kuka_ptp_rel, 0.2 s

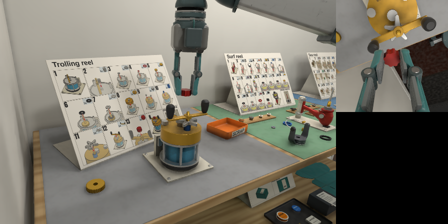R joints 46 107 145 152 0 -107 -113, 556 -520 225, 0 0 -100, -92 38 0, 23. Torso joints 566. Base. Camera 846 -104 336, -48 -82 -32, -87 50 3

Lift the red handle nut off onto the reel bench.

PTP_REL {A1 -1.29, A2 -0.07, A3 2.2, A4 2.1, A5 -0.09, A6 -0.01, A7 24.34}
GRIP(14.8)
